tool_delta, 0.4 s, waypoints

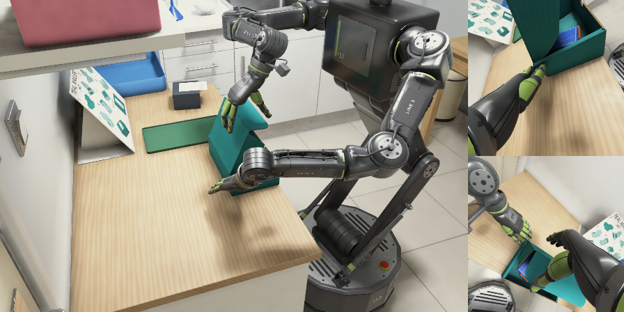R 25 563 942, 16 99 7, -93 17 -32, 96, tips 15 -13 123, 21 106 124, 4 106 125, -13 107 122, -28 102 103. L 3 754 804, 6 99 -8, 58 -10 -81, 29, tips 55 -104 74, 27 -143 97, 4 -153 102, -17 -145 97, -40 -123 85. Base. Camera 1589, -2 59 81, 100 3 0

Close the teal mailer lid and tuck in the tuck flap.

R499508492500500500481t500515502i500484502m500488500r500488500l500490505 L505497499500499506501t500500500i500500500m500500500r500500500l500501501 B500500500
